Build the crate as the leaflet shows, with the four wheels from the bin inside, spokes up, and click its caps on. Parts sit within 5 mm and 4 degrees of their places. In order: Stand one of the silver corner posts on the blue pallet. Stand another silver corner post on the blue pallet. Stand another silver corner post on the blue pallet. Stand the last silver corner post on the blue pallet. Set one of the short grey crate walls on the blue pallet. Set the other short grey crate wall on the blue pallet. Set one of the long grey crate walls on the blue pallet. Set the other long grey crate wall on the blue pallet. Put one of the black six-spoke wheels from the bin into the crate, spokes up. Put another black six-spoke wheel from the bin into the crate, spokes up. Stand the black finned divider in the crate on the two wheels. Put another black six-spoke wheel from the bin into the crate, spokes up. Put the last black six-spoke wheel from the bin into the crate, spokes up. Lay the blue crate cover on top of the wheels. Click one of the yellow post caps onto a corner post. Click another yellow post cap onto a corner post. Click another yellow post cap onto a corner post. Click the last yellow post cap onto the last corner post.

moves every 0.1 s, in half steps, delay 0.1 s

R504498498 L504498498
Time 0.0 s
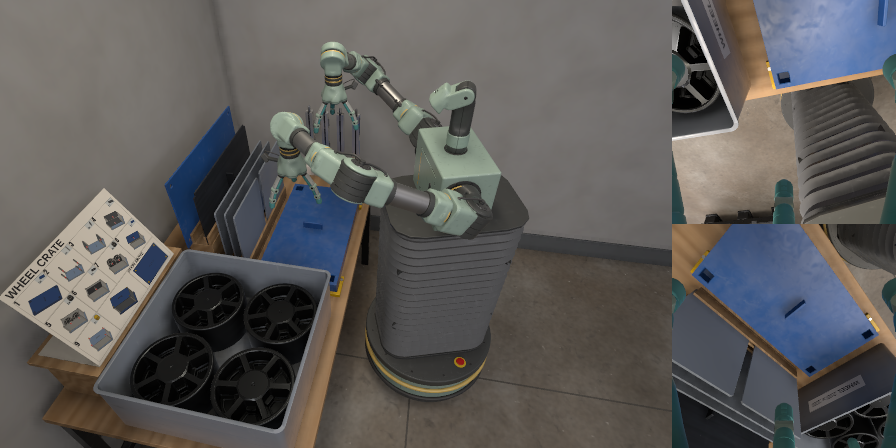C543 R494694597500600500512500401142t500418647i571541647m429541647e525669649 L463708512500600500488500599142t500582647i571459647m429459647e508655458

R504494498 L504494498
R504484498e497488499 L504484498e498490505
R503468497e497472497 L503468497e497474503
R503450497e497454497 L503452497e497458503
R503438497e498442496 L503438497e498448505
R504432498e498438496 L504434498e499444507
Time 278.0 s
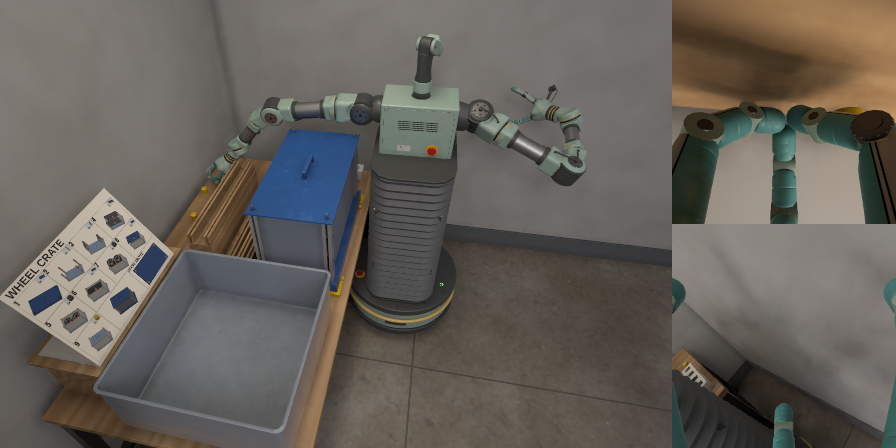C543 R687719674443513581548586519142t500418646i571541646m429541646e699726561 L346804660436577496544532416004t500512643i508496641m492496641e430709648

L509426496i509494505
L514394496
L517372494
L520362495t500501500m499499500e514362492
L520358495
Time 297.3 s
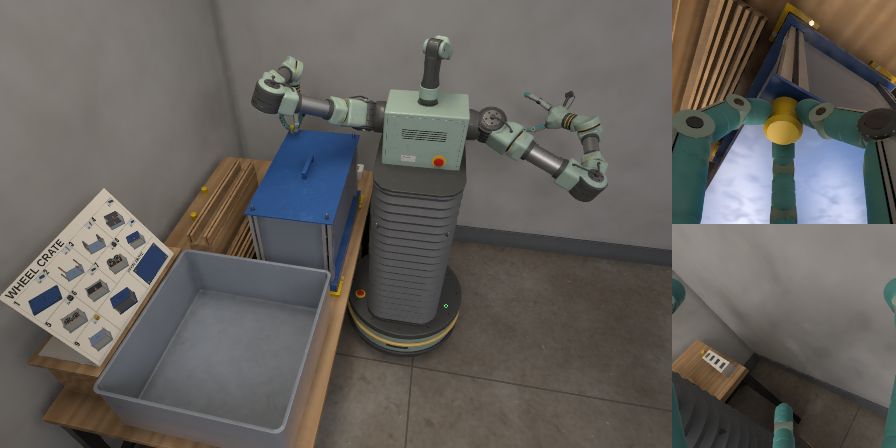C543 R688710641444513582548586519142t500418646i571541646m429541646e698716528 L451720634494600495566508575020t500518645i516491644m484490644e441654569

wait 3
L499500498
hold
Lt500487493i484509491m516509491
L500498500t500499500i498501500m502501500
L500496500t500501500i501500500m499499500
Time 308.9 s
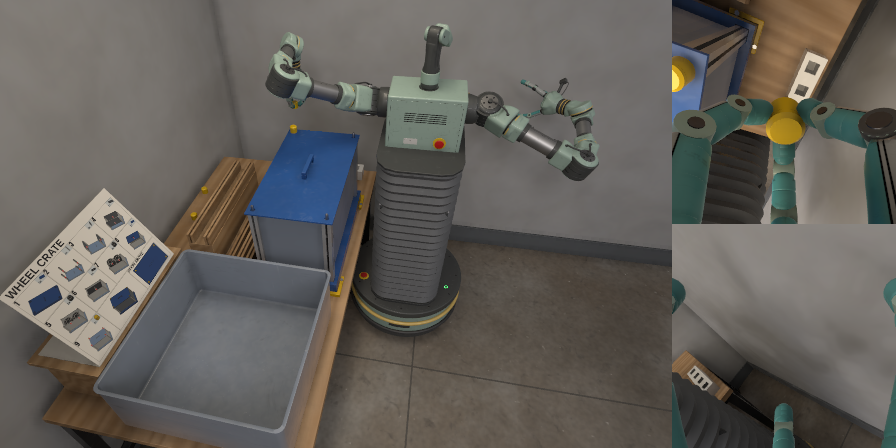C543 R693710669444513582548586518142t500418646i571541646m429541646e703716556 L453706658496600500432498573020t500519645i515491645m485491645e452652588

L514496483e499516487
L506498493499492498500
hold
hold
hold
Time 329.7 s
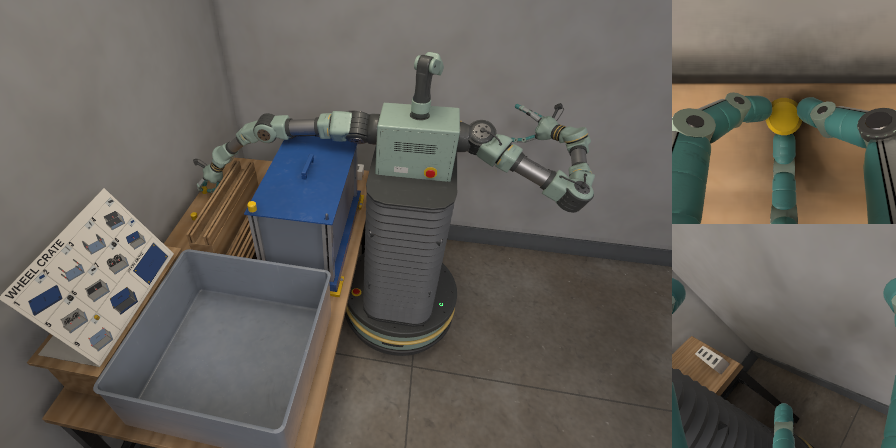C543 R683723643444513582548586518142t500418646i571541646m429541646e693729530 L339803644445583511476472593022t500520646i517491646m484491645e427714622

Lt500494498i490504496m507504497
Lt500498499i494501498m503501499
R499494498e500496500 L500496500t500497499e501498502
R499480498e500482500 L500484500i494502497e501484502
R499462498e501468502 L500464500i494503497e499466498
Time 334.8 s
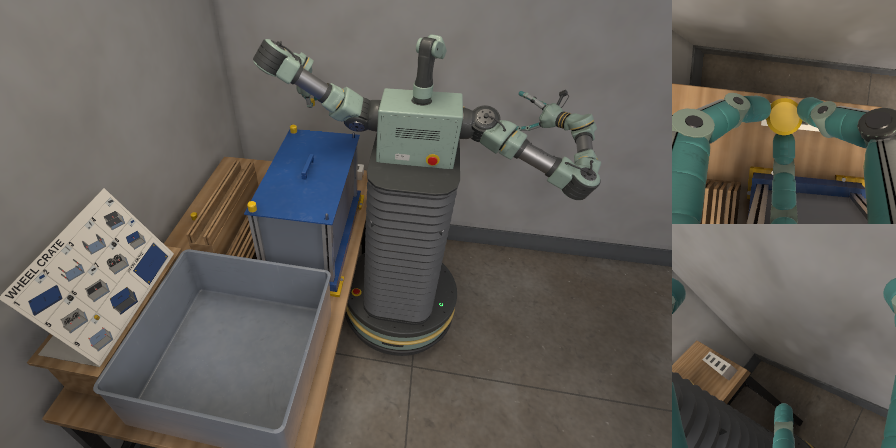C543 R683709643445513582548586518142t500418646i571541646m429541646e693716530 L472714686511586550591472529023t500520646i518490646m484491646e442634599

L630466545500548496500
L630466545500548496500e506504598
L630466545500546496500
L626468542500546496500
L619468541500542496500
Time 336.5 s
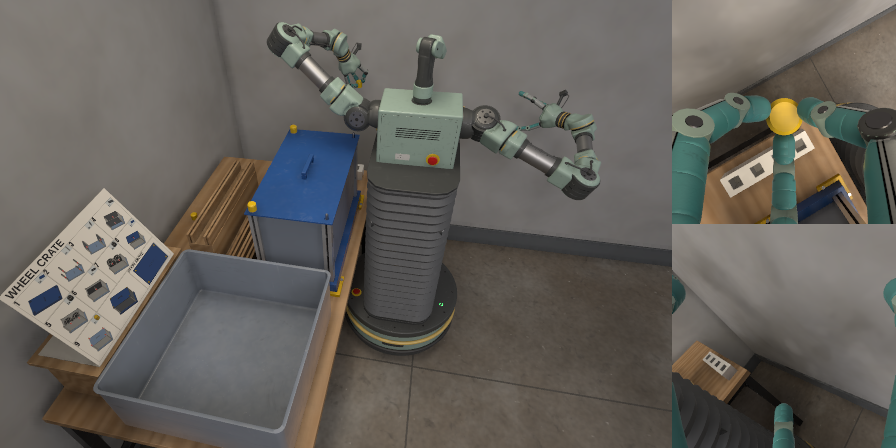C543 R684709643444513582548586518142t500418646i571541646m429541646e693716530 L518703702538585535592468477023t500520646i518490646m484490646e449633631

hold
hold
hold
hold
Lm504501499 B495500500
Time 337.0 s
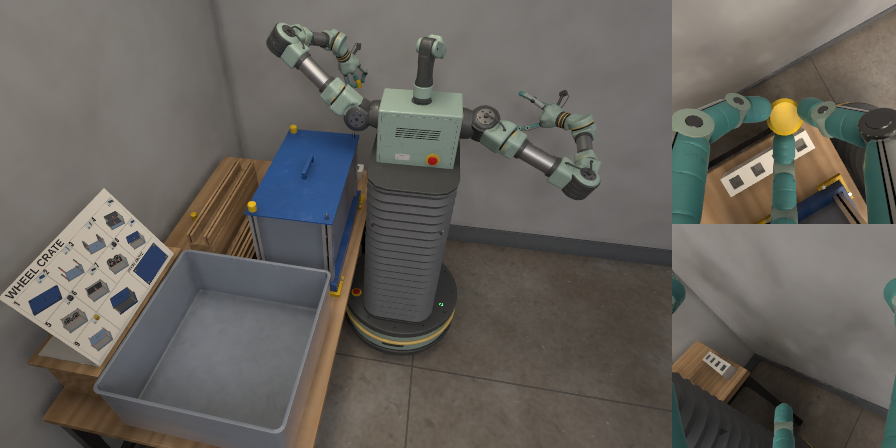C543 R684709643444513582548586518142t500418646i571541646m429541646e693716530 L517703702538585535592469477023t500520646i517491646m483490646e449633631

B485499500
B474499500
Lt500497499i495502498m505503497 B463499500
Lt500497499i496502499m505504497 B454498500
Lt500502502i505497503m496499502 B502500500
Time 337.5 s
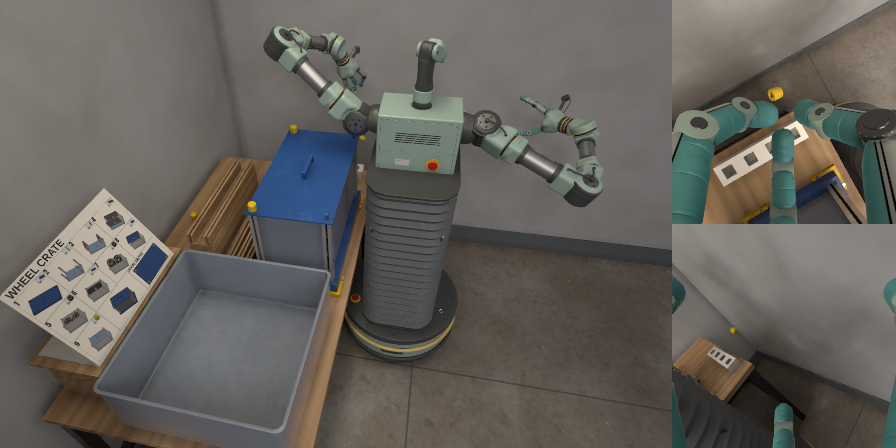C543 R681709629444513582548586518142t500418646i571541646m429541646e690716515 L515703687538585535592468477012t500516644i511494643m489493643e446633616

Lt500498500i498501500m503502500
Lt500491496i489506494m511507494
Lt500484492i481511488m519511488
hold
Lt500492496i489505493m511505493
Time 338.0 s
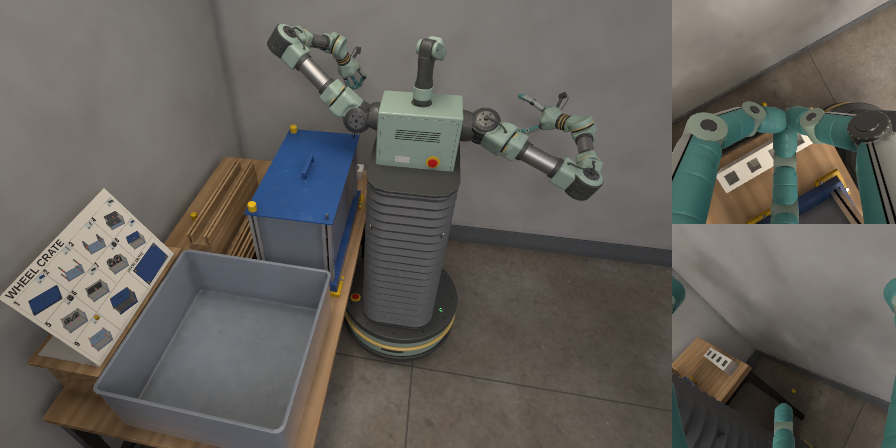C543 R683711641444515582548586517142t500418646i571541646m429541646e692716523 L517706699538586533592468478000t500509642i506498641m495498641e448633624

Lt500493496i490505493m510505493
hold
Lm509505493
Lt500494496i491505493
B500500500
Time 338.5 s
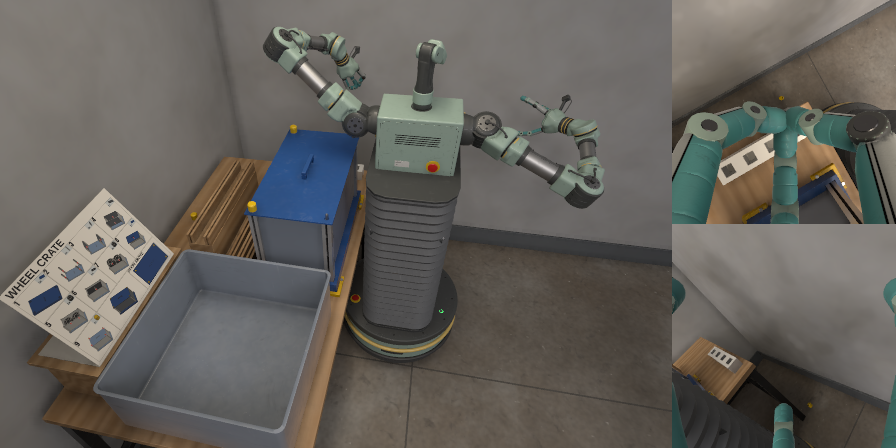C543 R682709634444513582548586518142t500418646i571541646m429541646e692716521 L516703692538585535592469477000t500509642i506498641m494498641e448633622

Lm508505493
Li492505494
Lt500494496
Lm508504494
Lt500512505i514492507m486492507
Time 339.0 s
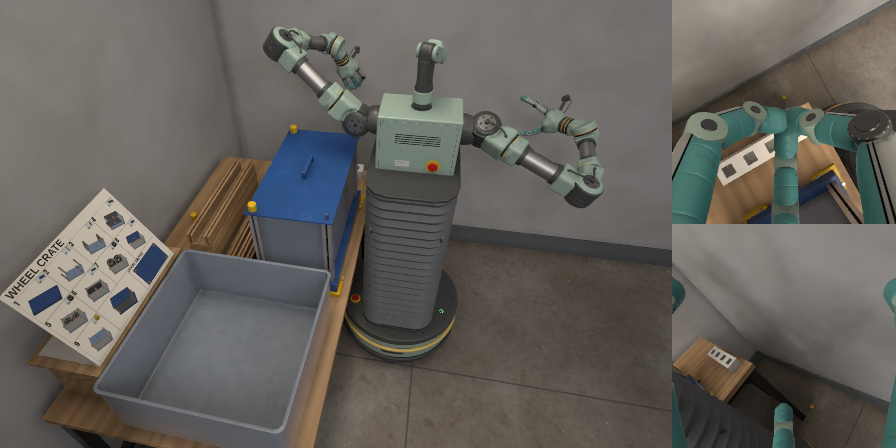C543 R682709633445513582548586519142t500418646i571541646m429541646e691716521 L516703692538585536592468477000t500509641i506498640m494498640e448633622

L496500502i515492507m485492507
L487502501497496499500m487493506
L471508504497492499500i506497502e497502497
L453516512493486499500i501499500m499499500e496502495
L432526519490480498500i499499500m501499500e495502494
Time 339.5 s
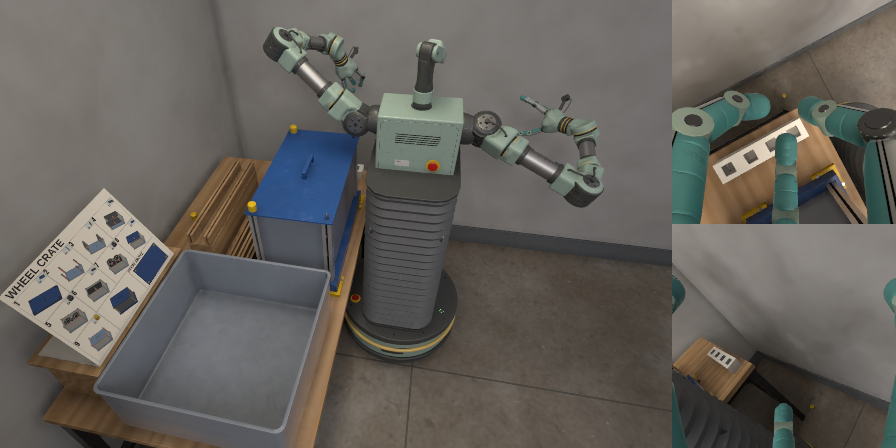C543 R682709634444513582548586518142t500418646i571541646m429541646e692716521 L512705694537586535593468481026t500521646i520491647m480491646e447634622

L412534524488472497500t500499500e494504492
L390542523486466498500i499500500e491506489
L371550520484462498500i499500500m501500500e490506487
L354556512484458498500e487508486
L340558504484456498500i499500500e488508483
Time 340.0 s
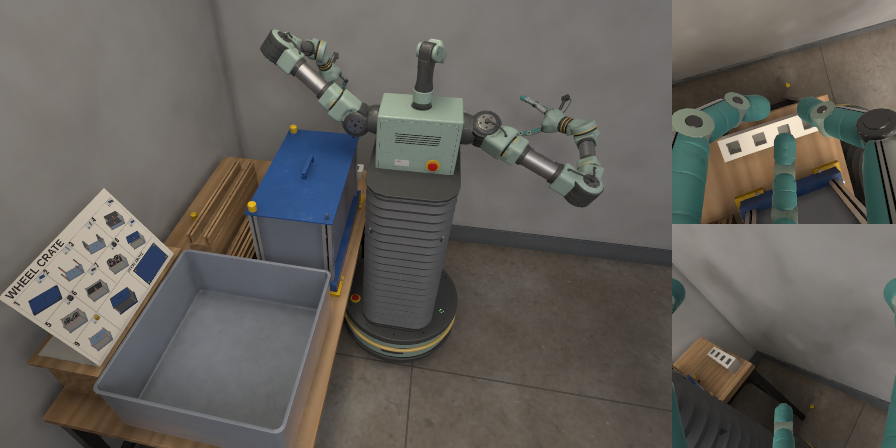C543 R682709634444513582548586518142t500418646i571541646m429541646e692716521 L493713698532588534594465503025t500520646i518490647m482490646e445635620

L330560493485454500500i499500500m501500500e487508482
L323562481484454503500i499500500e487508482
L323560467485454505500e487508482
L327556455486454504500e489508481
L336550446487458506500e490508483
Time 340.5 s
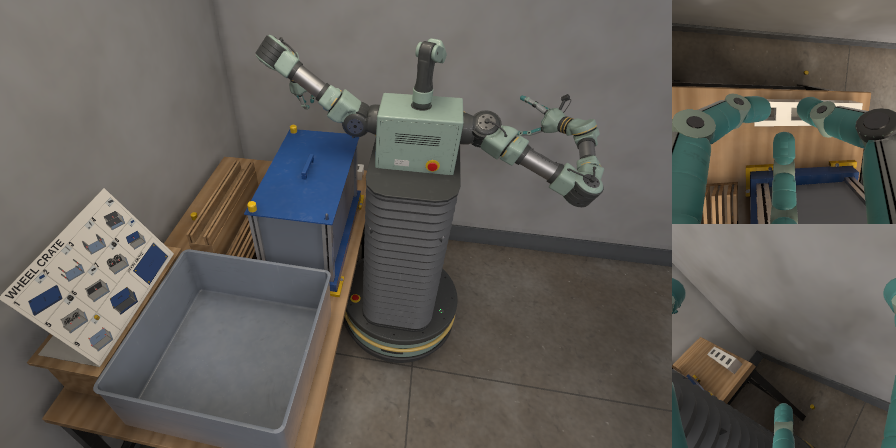C543 R682709634444513582548586518142t500418646i571541646m429541646e692716521 L454727695520593532586468540024t500520646i517490647m483490646e441638614

L349544442490462507500e493506484
L366536441490466507500e494504487
L388530445492472506500e495504489
L413522451494478505500
L437514462495484504500
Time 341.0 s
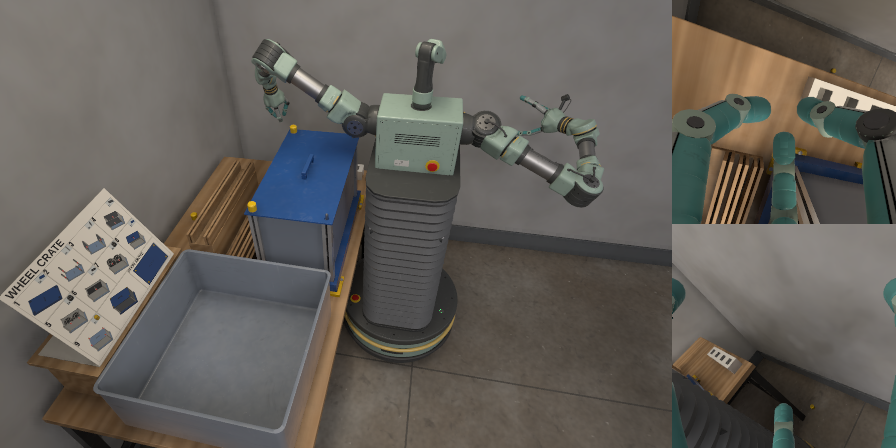C543 R682709634444513582548586518142t500418646i571541646m429541646e692716521 L427736683510595529575474561023t500520646i517490647m483490646e439640611

L463508475
hold
L496498495499498503500
hold
hold
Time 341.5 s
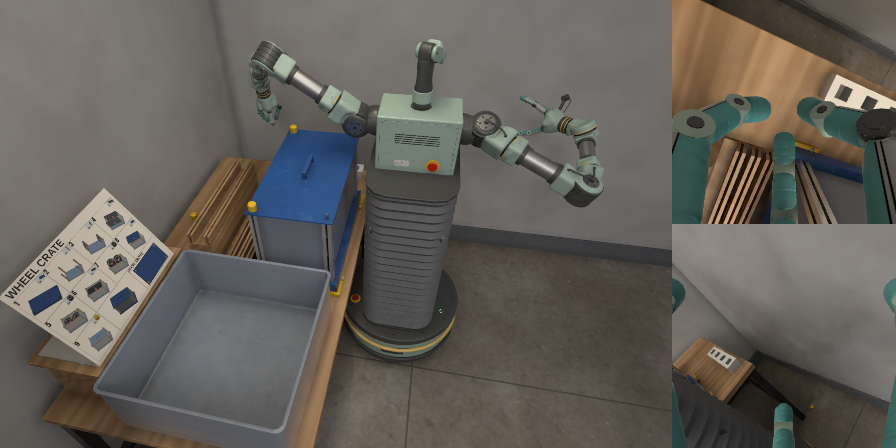C543 R682709634445513582548586518142t500418646i571541646m429541646e692716521 L422737681507596529572476565023t500520646i517490647m483490646e439640610

hold
L499498498
hold
L498498496
L490500493500498500500
L475504483498494501500
L450508467497488503500e497502497
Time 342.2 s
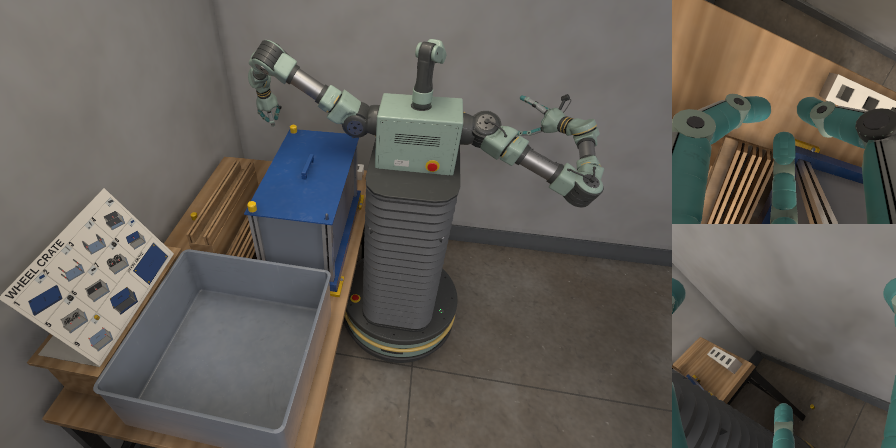C543 R682709634444513582548586518142t500418646i571541646m429541646e692716521 L420737680506596528572476565023t500520646i517490647m483490646e439640610

L425512450494482507500e498502495
L398516429493476510500e497502493
L379516410492472512500e494506487
L363514388491468515500e493506484
L353508366488464518500e492506482
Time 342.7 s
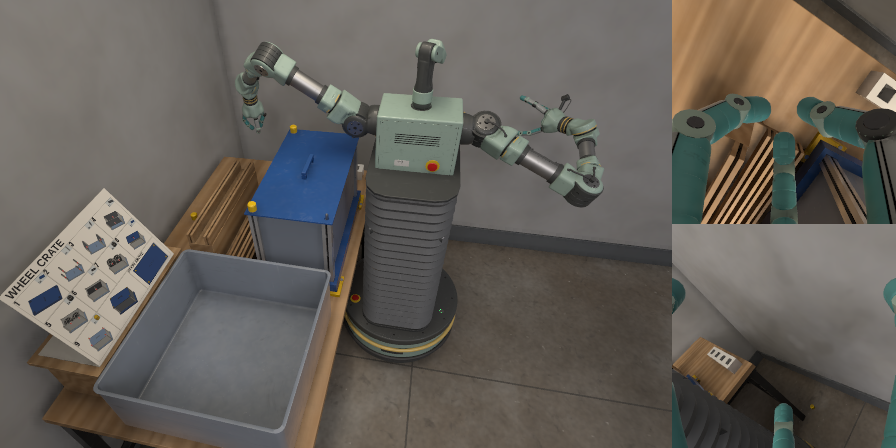C543 R682709634444513582548586518142t500418646i571541646m429541646e692716521 L400741665495597524561484577023t500520646i517490647m483490646e438641608

L346502347486462522500e491506480
L346492332485462524500e493506479
L352480321483464525500e493508479
L362468314482466528500e494506481
L376458315482468528500e495504480
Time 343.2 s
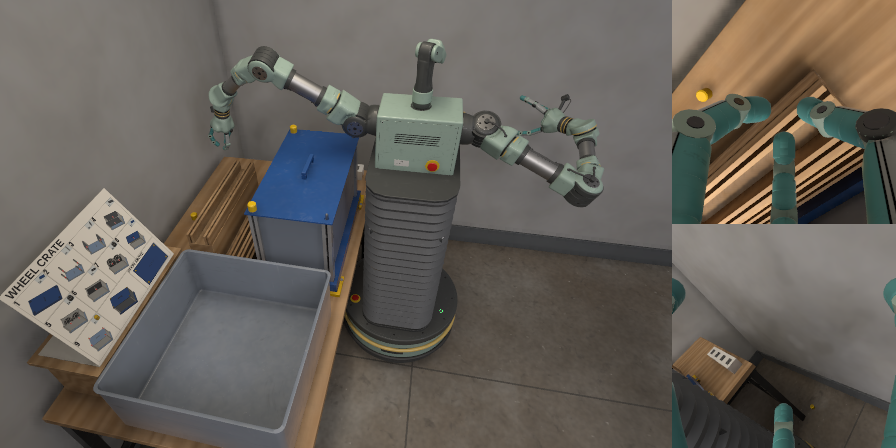C543 R682709634445513582548586518142t500418646i571541646m429541646e692716521 L368739631476596510540501592023t500520646i517490647m483490646e436643602

L390450321482472528500e496504482
L407444336481476526500e494504483
L424444354482480523500e496502486
L442448379483484521500e498502490
L458456405485488515500e499502492
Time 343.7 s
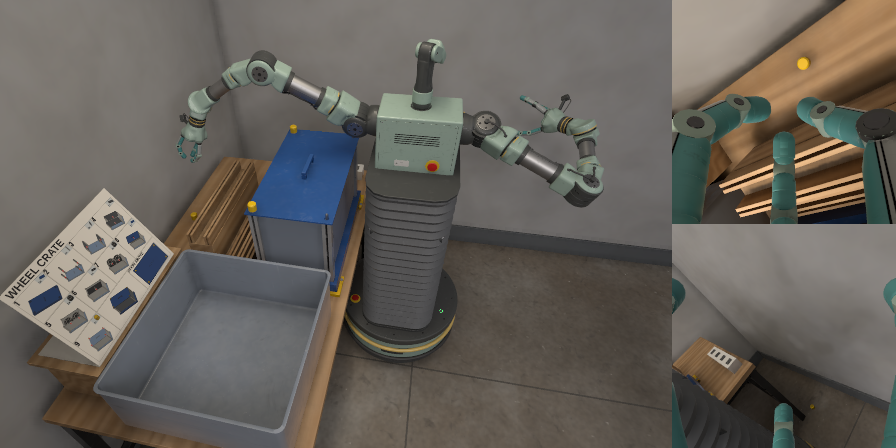C543 R682709634444513582548586518142t500418646i571541646m429541646e692715521 L348729597459591493522518596023t500520646i517490647m483490646e435643598

L472468433490492511500e500502496
L485478461
hold
hold
hold
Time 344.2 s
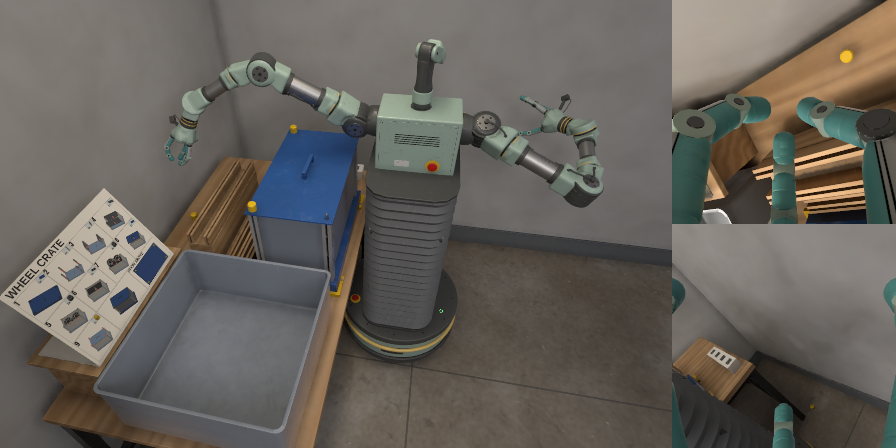C543 R682709634445513582548586518142t500418646i571541646m429541646e692716521 L344725589455588487518523596023t500520646i517490647m483490646e435644597

hold
hold
hold
L504498500
hold
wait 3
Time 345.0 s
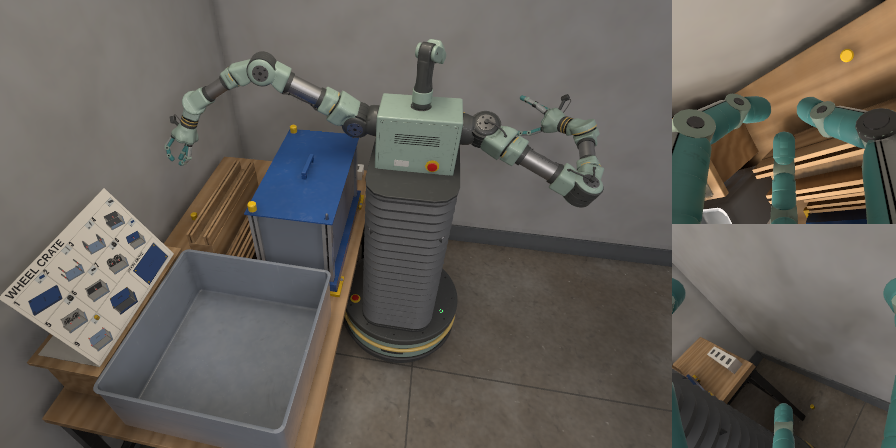C543 R682709634445513582548586518142t500418646i571541646m429541646e692716521 L345725589455588487518523596023t500520646i517490647m483490646e435643598

B502499499
B509496496
B519492491
B529488487
B538485482
B546481479
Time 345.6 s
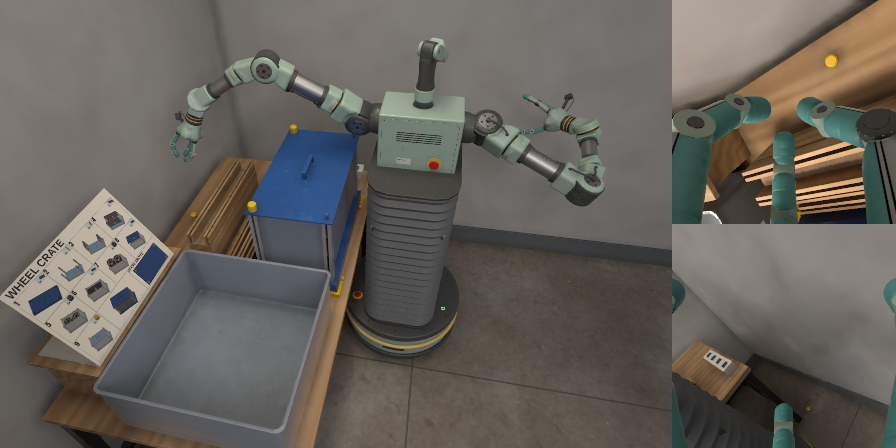C543 R688709638447513584549586517142t500418646i571541646m429541646e697716527 L350725602455588489521522595023t500520646i517490647m483490646e443643612

B553477475
B558475473
B562473471
B564472470
B565472470
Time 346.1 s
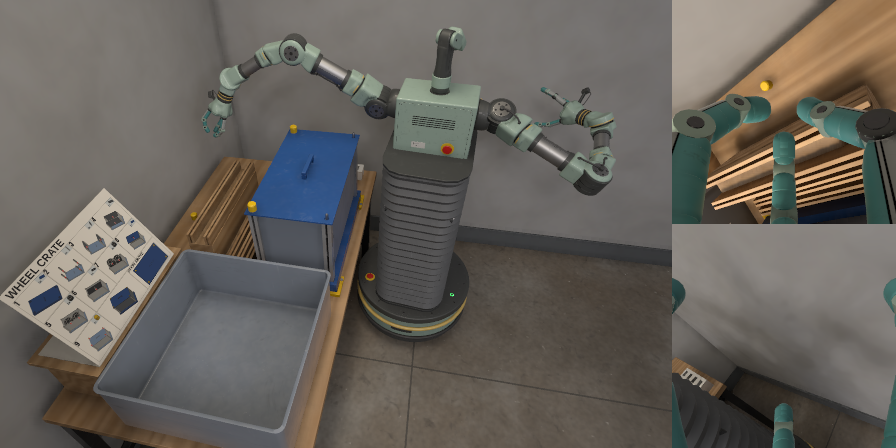C543 R713709652455513588550586512142t500418646i571541646m429541646e711716541 L373725649454588493530523593023t500520646i517490647m483490646e466643651

B564473470
B561474471
B556476473
B551478476
B544481480
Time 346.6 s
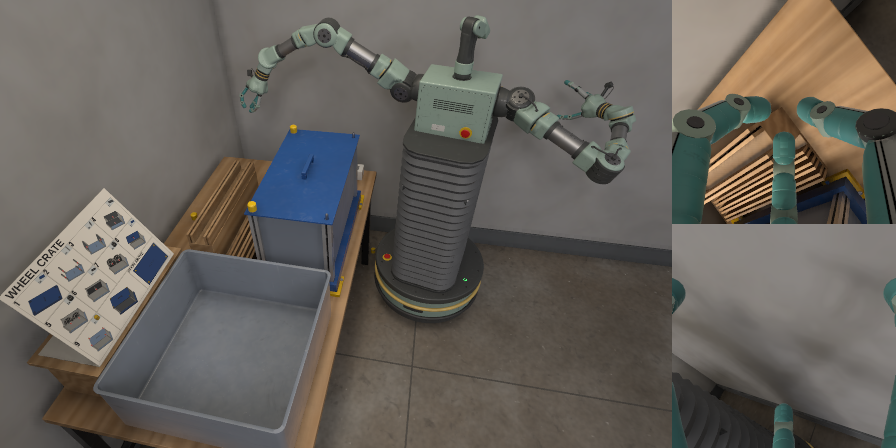C543 R741709665464514592551586507142t500418646i571541646m429541646e726716553 L402725697453588497539523589023t500520646i517490647m483490646e494643687

B535485484
B526489488
B517493492
hold
hold
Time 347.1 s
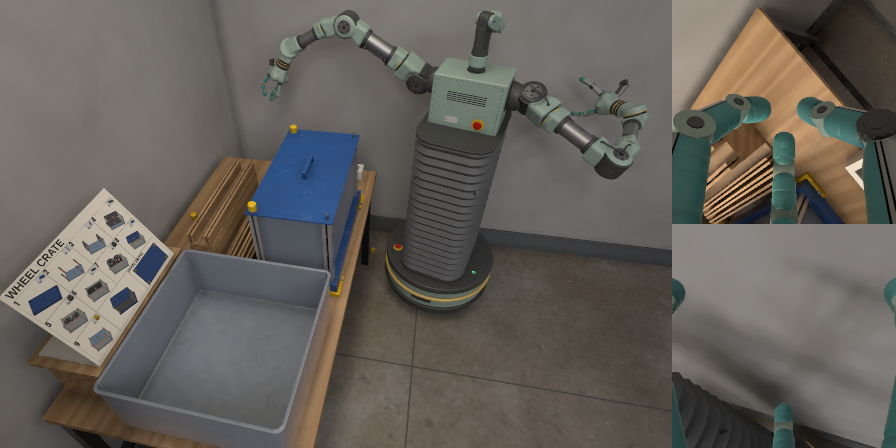C543 R754709669469513594551586505142t500418646i571541646m429541646e732716558 L418724717453588500543523587023t500520646i517490647m483490646e506644701

hold
hold
hold
hold
hold
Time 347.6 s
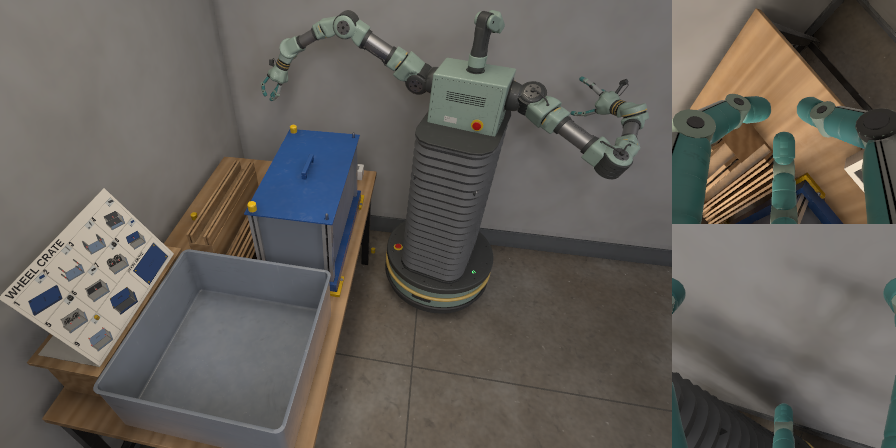C543 R754709669469513594551586505142t500418646i571541646m429541646e733716558 L417725717453588500543523587023t500520646i517490647m483490646e506643701

hold
hold
hold
L501504502
L502520505
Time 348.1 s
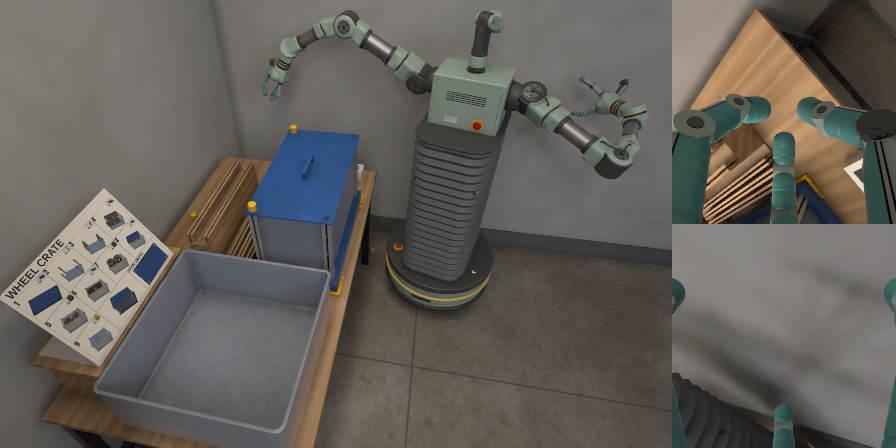C543 R754709669469513594551586505142t500418646i571541646m429541646e733716558 L417725717453588500543523587023t500520646i517490647m483490646e506643701

L505544511501502497500
L510570517502504495500
L515598524503504492500e478552519
L524626529504504489500e477566528
L534650531503504488500
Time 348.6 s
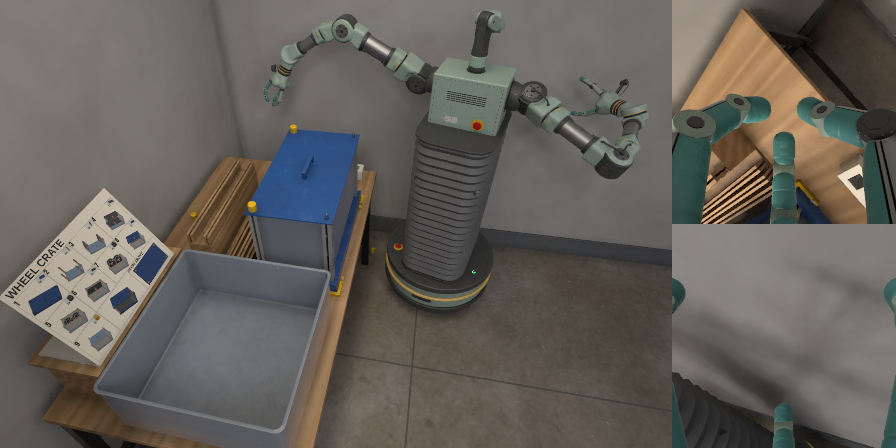C543 R754709669469513594551586505142t500418646i571541646m429541646e733716558 L419738720456590502545520587023t500520646i517490647m483490646e503651704

L545672532503506488500
L559690533503504488500
L575706530504504485500e481620537
L594718524504502485500
L612726516502502484500
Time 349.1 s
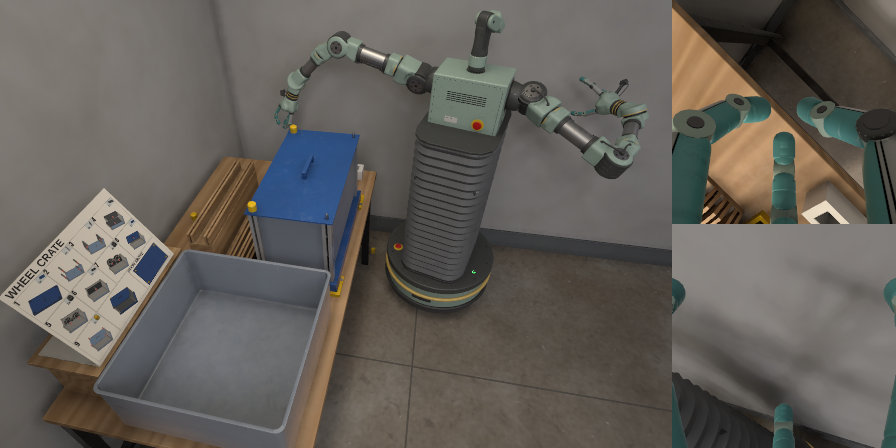C543 R754709669469513594551586505142t500418646i571541646m429541646e733716558 L430776727465594505550514586023t500520646i517490647m483490646e498674711

L630730506500500485500
L647728496500500485500
L662722485498498486500
L677712474496498486500
L689698462494496487500
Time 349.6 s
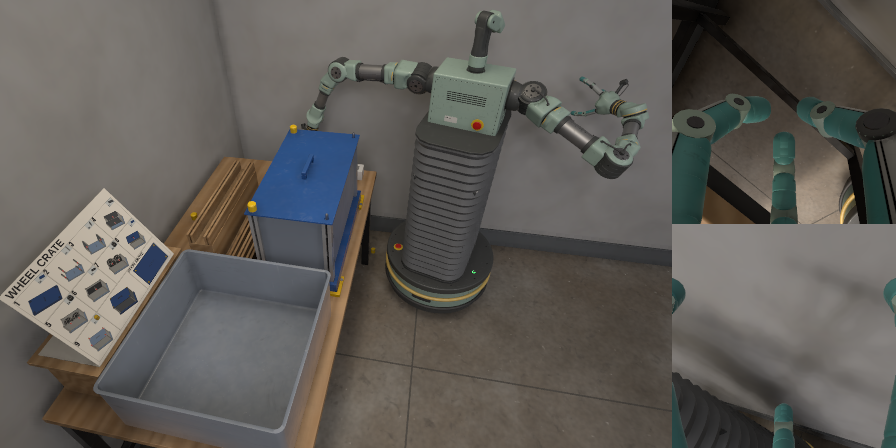C543 R754709669469514594551586505142t500418646i571541646m429541646e733716558 L459824727476597504551509586023t500520646i517490647m483490646e501706717

L697682451492496486500
L698662442491498489500e561636508
L697642436489498490500e566628501
L692622430487500490500e568616496
L682602427487500490500e571604497
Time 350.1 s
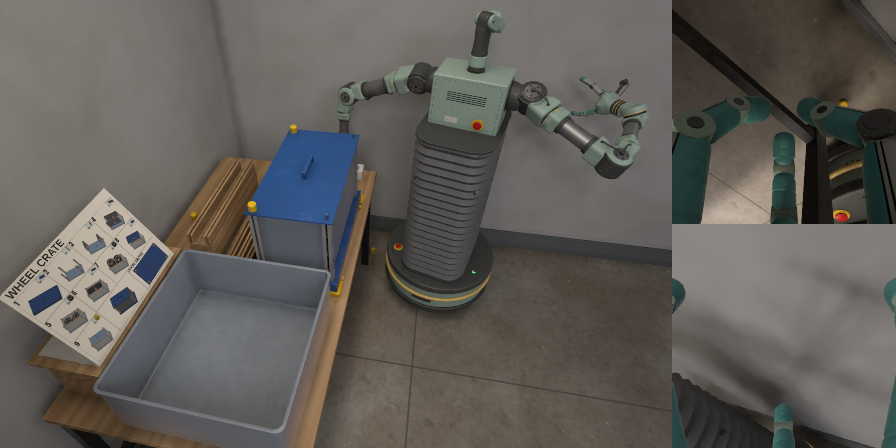C543 R754709669469514594551586505142t500418646i571541646m429541646e733716558 L495857718484599499550509586023t500520646i517490647m483490646e511729719

L670584430488500492500e570594495
L654568433489500494500e567580494
L635552440489502494500e560568493
L613538445489502496500e551554492
L590528456491502495500
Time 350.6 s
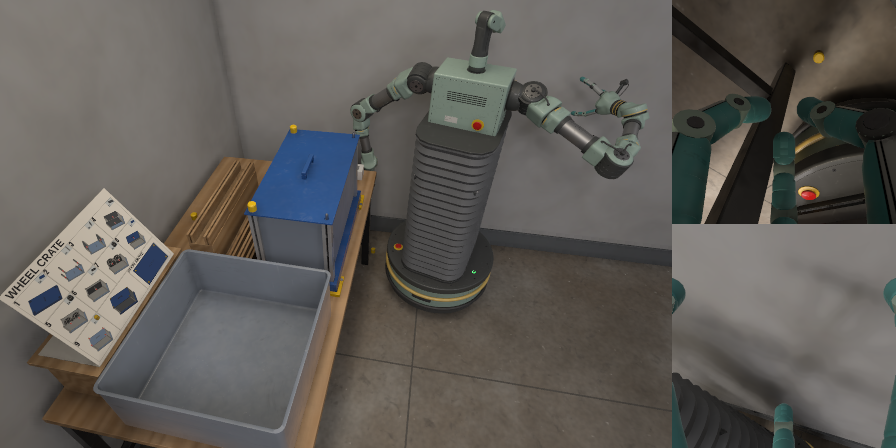C543 R754709669469513594551586505142t500418646i571541646m429541646e733716558 L530875704489599490550514585023t500520646i517490647m483490646e525748718

L566518466
L539510480497502497500
hold
L506500495
hold
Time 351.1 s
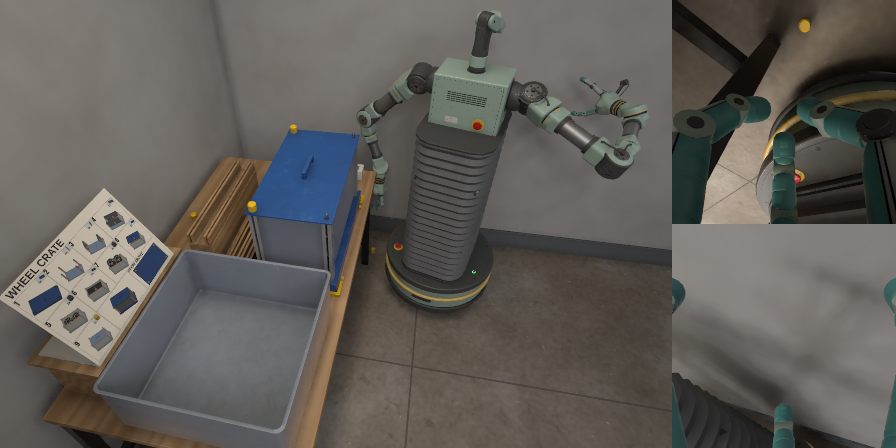C543 R754709669469513594551586505142t500418646i571541646m429541646e733716558 L544879697491599485552517584023t500520646i517490647m483490646e531754717

hold
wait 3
L496500502
hold
hold
hold
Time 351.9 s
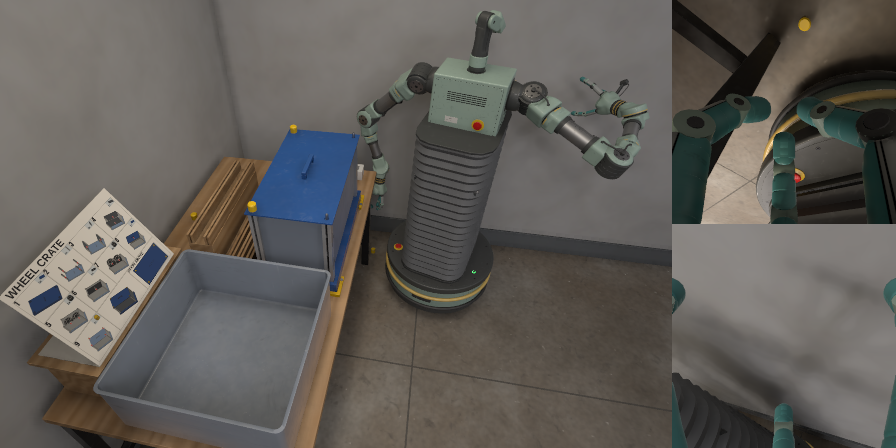C543 R754709669469513594551586505142t500418646i571541646m429541646e733716558 L544880697491599485552517584023t500520646i517490647m483490646e531754717

hold
R497502499 L499504498
R497510499e500512500 L499512498e500514500
R497522499e500524500 L499522498e500524500
R499534498e500538500 L499534498e498536501
R499542498e500546500 L498542501e500544500
R499552498e500552500 L498554501e505554498
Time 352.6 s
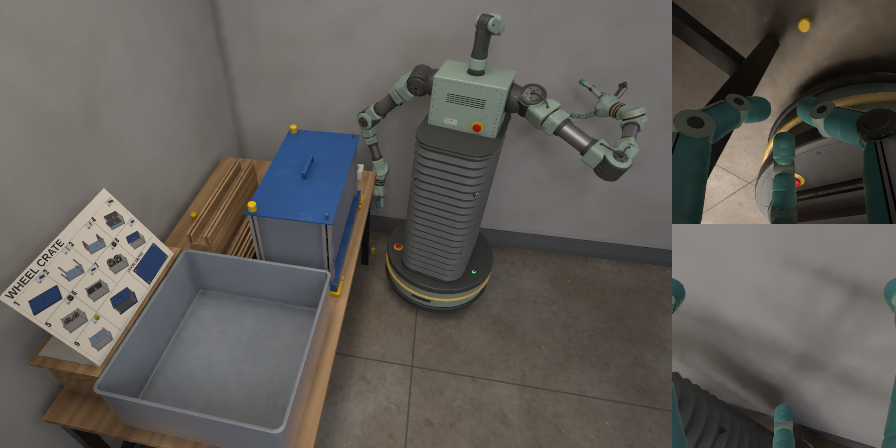C543 R754714669469513594551586505142t500418646i571541646m429541646e733721558 L544884697491599485552517584023t500520646i517490647m483490646e532760717

R497556499e497554499 L500558500e507558497
R497556499e497552499 L499558498e507558497
R497550499e500550500 L499550498e502552499
R497546499e500548500 L499548498e500550500
R499548498e500550500 L500548500e500550500
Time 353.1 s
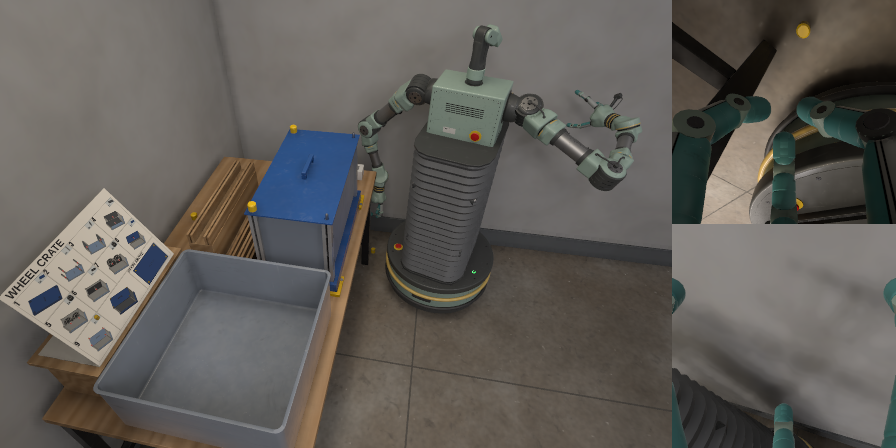C543 R754725669469513594551586505142t500418646i571541646m429541646e732732558 L543896697491599485552517584023t500520646i517490647m483490646e533771716

R499546498e500550500 L500550500e500550500
R499546498e500550500 L500548500e498550501
R497548499e500552500 L500550500e500552500
R497548499e500550500 L500550500e500552500
R497548499e500552500 L500550500e500552500
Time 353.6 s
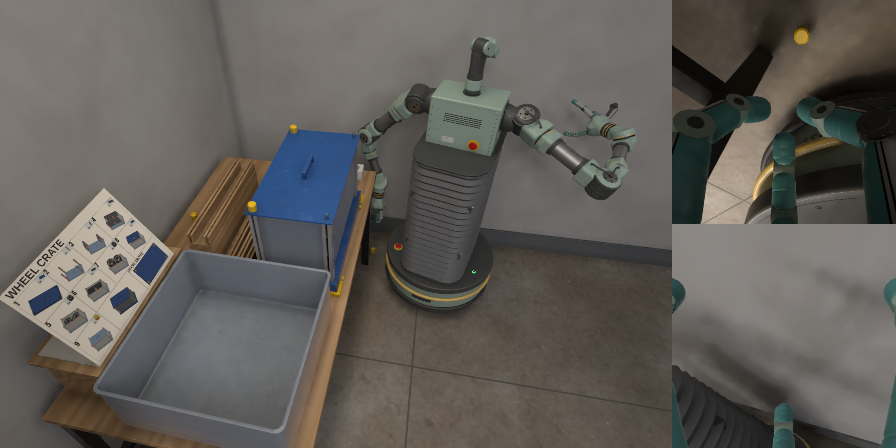C543 R754735669469513594551586505142t500418646i571541646m429541646e732740558 L543905697491599485552517584023t500520646i517490647m483490646e533780716

R499548498e500550500 L500550500e498552501
R499552498e500554500 L499552498e500554500
R497552499e500554500 L500552500e500554500
R497550499e500554500 L499550498e500552500
R497548499e500552500 L498548501e498550501
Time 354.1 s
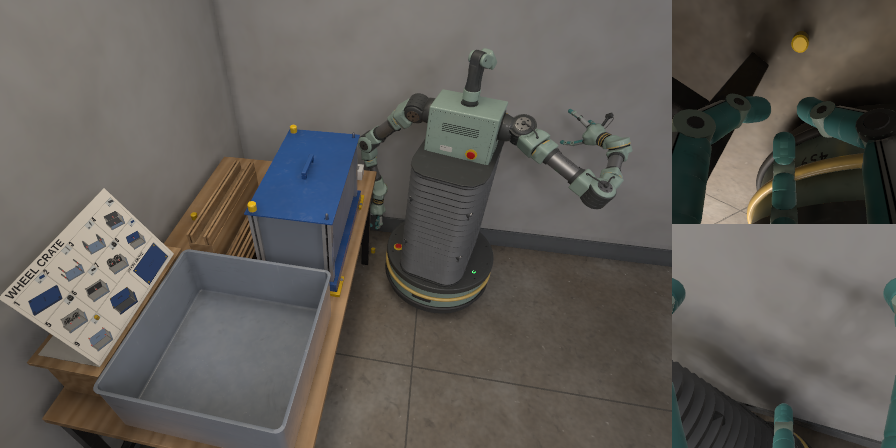C543 R754747669469513594551586505142t500418646i571541646m429541646e732753558 L544917697491599485552517584023t500520646i517490647m483490646e533793716

R499548498e500552500 L498552501e500552500
R499548498e500552500 L500550500e498552501
R499550498e500552500 L500552500e500554500
R497550499e500552500 L499552498e500554500
R497550499e500552500 L500552500e500554500
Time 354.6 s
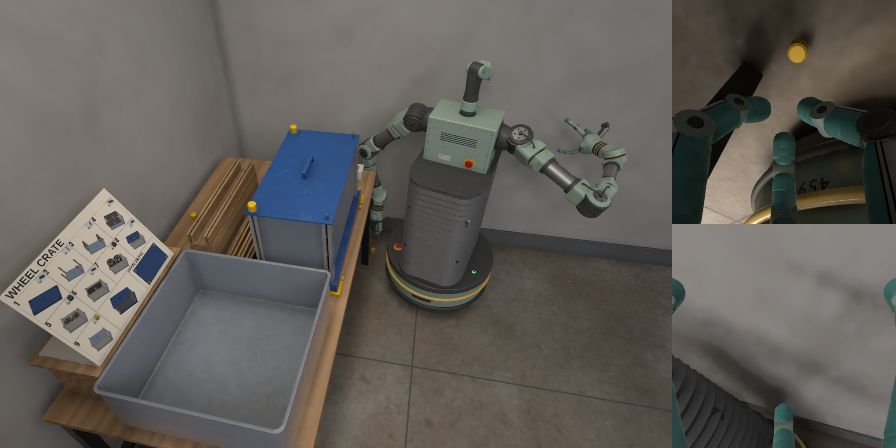C543 R754758669469513594551586505142t500418646i571541646m429541646e732764558 L543928697491599485552517584023t500520646i517490647m483490646e533804716

R497550499e500554500 L500552500e500554500
R497550499e500554500 L500552500e500554500
R499550498e500554500 L500552500e500554500
R499550498e500552500 L500552500e500554500
R499548498e500552500 L500550500e498552501
